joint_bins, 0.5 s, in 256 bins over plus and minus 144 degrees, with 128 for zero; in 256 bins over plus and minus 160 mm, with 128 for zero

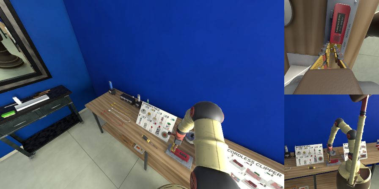R joints 26 16 46 96 1 22 98, 456 -201 71, -1 1 -100, -83 55 1, 14. Torso joints 306. Base. Camera 64 175 1013, 80 -13 -59, -16 -99 0

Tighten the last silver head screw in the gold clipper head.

128 129 127 127 128 129 72 26 128 128 128 128
